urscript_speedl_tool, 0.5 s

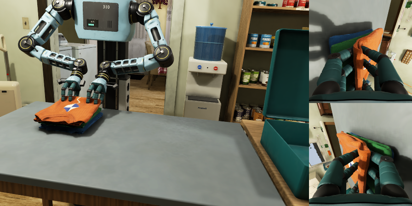R -392 339 1040, -6 59 -80, 8 80 59, 1, tips 18 -5 131, 19 13 132, -19 9 132, -19 -9 131. L -270 339 1024, -16 59 -79, -7 -80 -59, 1, tips 18 5 131, 19 -12 132, -19 -11 132, -19 8 132. Base. Camera 413, 2 30 95, 100 -6 0

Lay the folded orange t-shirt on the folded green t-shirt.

speedl(in_tool([-0.001, 0.026, -0.003, 0.15, 0.00, 0.00]), a=5) # right
rq_move(255) # right
set_thumb([0.000, 0.000, 0.000]) # right
set_index([0.000, 0.000, 0.000]) # right
set_middle([0.000, 0.000, 0.000]) # right
set_ring([0.000, 0.000, 0.000]) # right
speedl(in_tool([-0.001, -0.025, -0.003, -0.16, 0.00, 0.02]), a=5) # left
rq_move(255) # left
set_thumb([0.000, 0.000, 0.000]) # left
set_index([0.000, 0.000, 0.000]) # left
set_middle([0.000, 0.000, 0.000]) # left
set_ring([0.000, 0.000, 0.000]) # left
set_base([0.000, 0.000, 0.000])
